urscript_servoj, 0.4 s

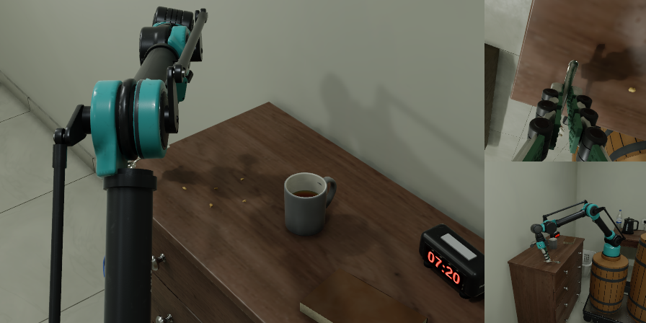R joints -51 44 104 12 103 -137, 632 565 60, -30 -5 -95, 17 -99 0, 7. Camera -15 -638 988, 48 66 -58, 80 -60 -3
servoj([-0.8910, 0.7690, 1.8139, 0.2098, 1.8032, -2.3987])
rq_move(240)

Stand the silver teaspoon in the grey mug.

servoj([-0.8718, 0.5064, 1.7649, -0.0027, 1.5820, -2.4221])
rq_move(254)
